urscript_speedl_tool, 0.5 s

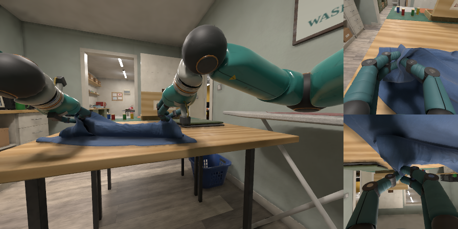R -8 27 389, -26 51 82, -95 0 -31, 0, tips 0 -6 143, 12 7 145, -12 5 144. L -334 35 406, -28 38 88, 95 -1 30, 0, tips 0 6 142, 12 -8 144, -12 -9 145. Base. Camera 111, 0 6 100, 100 0 0

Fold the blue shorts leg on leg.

speedl(in_tool([0.011, 0.001, 0.003, 0.00, -0.02, 0.00]), a=5) # right
rq_move(255) # right
set_thumb([0.000, 0.000, 0.000]) # right
set_index([0.000, 0.000, 0.000]) # right
set_middle([0.000, 0.000, 0.000]) # right
speedl(in_tool([-0.001, -0.013, 0.000, 0.02, 0.01, 0.00]), a=5) # left
rq_move(255) # left
set_thumb([0.000, 0.000, 0.000]) # left
set_index([0.000, 0.000, 0.000]) # left
set_middle([0.000, 0.000, 0.000]) # left
set_base([0.000, 0.000, 0.000])
